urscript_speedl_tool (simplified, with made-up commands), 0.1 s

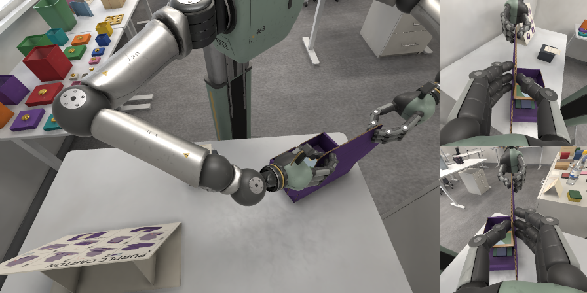R 205 497 290, 84 33 43, 45 0 -89, 2, tips 0 -12 145, 23 10 147, 0 8 147, -23 8 147. L 367 502 371, -84 34 -42, -44 0 90, 3, tips 0 11 145, 23 -9 147, 0 -9 147, -23 -8 147. Base. Camera 1566, -9 81 58, 99 11 0

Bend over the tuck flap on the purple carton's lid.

right: speedl(in_tool([-0.004, -0.017, 0.002, -0.11, 0.02, -0.29]), a=5)
right: rq_move(255)
right: set_thumb([0.000, 0.000, 0.000])
right: set_index([0.000, -0.014, 0.000])
right: set_middle([0.000, 0.000, 0.000])
right: set_ring([0.000, 0.000, 0.000])
left: speedl(in_tool([-0.005, 0.014, -0.001, 0.10, 0.01, 0.29]), a=5)
left: rq_move(255)
left: set_thumb([0.000, 0.000, 0.000])
left: set_index([0.000, 0.000, 0.000])
left: set_middle([0.000, 0.000, 0.000])
left: set_ring([0.000, 0.000, 0.000])
set_base([0.000, 0.000, 0.00])
